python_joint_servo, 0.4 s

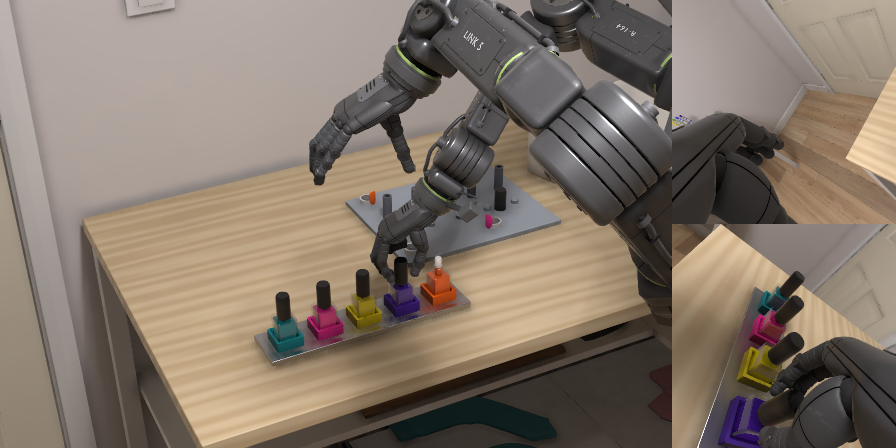R joints 106 37 -127 117 48 -43 75, 493 -87 74, -2 -1 -100, 89 45 -2, 24, tips 11 21 104, 20 58 105, 5 57 105, -8 34 48, -18 34 44. L joints 166 45 -132 117 105 -81 78, 433 216 413, 0 0 -100, -93 -38 0, 81, tips 13 10 103, 18 -89 104, 3 -90 105, -11 -90 102, -24 -88 86. Torso joints 686. Base. Camera 35 1256 993, 33 -80 -51, -93 -36 -4
right.servo_j([1.842, 0.651, -2.212, 2.041, 0.846, -0.748, 1.312])
right.gripper.move(0.024)
right.move_thumb(0.011, 0.021, 0.104)
right.move_index(0.020, 0.058, 0.105)
right.move_middle(0.005, 0.057, 0.105)
right.move_ring(-0.008, 0.034, 0.048)
right.move_little(-0.018, 0.034, 0.044)
left.servo_j([2.902, 0.784, -2.297, 2.048, 1.826, -1.413, 1.359])
left.gripper.move(0.081)
left.move_thumb(0.013, 0.010, 0.103)
left.move_index(0.018, -0.089, 0.104)
left.move_middle(0.003, -0.090, 0.105)
left.move_ring(-0.011, -0.090, 0.102)
left.move_little(-0.024, -0.088, 0.086)
torso.move(0.686)
base.move(0.000, 0.000, 0.000)

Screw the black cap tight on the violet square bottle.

right.servo_j([1.842, 0.688, -2.239, 1.845, 1.779, -0.405, -0.187])
right.gripper.move(0.025)
right.move_thumb(0.012, 0.020, 0.104)
right.move_middle(0.006, 0.058, 0.105)
right.move_ring(-0.008, 0.034, 0.053)
right.move_little(-0.018, 0.033, 0.048)
left.servo_j([2.901, 0.781, -2.296, 2.047, 1.827, -1.413, 1.360])
